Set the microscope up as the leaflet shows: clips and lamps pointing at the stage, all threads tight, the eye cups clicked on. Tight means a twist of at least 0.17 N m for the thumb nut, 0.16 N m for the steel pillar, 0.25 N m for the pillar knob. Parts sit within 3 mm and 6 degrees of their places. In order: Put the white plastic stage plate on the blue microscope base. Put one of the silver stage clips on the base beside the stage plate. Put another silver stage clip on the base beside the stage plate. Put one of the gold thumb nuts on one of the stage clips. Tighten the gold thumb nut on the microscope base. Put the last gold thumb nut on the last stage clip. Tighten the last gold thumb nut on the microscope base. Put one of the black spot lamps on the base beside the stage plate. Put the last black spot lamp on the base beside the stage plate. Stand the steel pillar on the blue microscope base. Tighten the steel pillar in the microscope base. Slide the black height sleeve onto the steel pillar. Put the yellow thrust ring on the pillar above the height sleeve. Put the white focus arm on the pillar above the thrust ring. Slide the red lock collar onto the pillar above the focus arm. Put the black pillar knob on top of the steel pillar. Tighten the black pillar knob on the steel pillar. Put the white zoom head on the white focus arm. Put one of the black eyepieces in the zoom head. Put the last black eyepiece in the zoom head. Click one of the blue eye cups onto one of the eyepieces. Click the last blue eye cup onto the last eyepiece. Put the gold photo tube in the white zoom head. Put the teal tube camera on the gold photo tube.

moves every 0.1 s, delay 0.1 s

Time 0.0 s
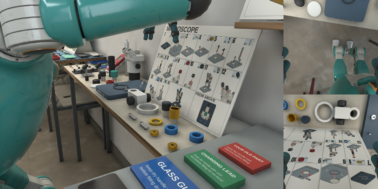C519 R516514450500600501443500582126t500425646i512574647m488574647e526489382 L435509482500600500557500418126t500575645i512426647m488426647e399488536

hold
R500497500 L500498500
R500491500e498490499 L499492500e497491499
R499483500e497481497 L499484500e496483498
R499476499501500499500e495474497 L499477499501500499500e497478497
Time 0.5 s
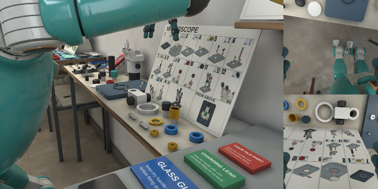C519 R516511450500600501443500582126t500425646i512574647m488574647e526487382 L435507482500600500557500418126t500575645i512426647m488426647e399486536

R499476499e495475497 L500477499e498479497
R500481499e496480498 L500482500e497483498
R500484500e496481498 L500485500e497484498
R500484500500500499500e495480498 L500484500500500499500e496484498
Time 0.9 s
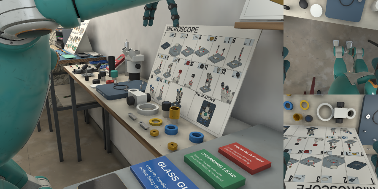C519 R515501449501600501443500582126t500425646i512574647m488574647e524476381 L435497481501600501557500418126t500575645i512426647m488426647e397477534

R499481500e494478497 L499481499e495482497
R499480500e493476496 L499481499e494480496
R500480500501500500500e492476496 L499481499e494480496
R500480500e491475495 L499481500e492480495
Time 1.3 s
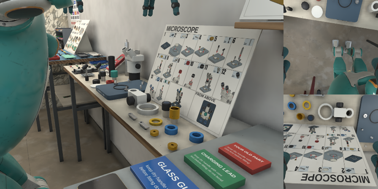C519 R515492449502600502443500582126t500425646i512574647m488574647e521466380 L434489481502600501557500418126t500575645i512426647m488426647e395469533

R500480499e489473495 L500480500501500499500e491479494
R499480499e487471496 L500479500e490478493
R499481500e485473496 L500481500500500500500e489479492
R501486501e484476498 L500485500e488483491
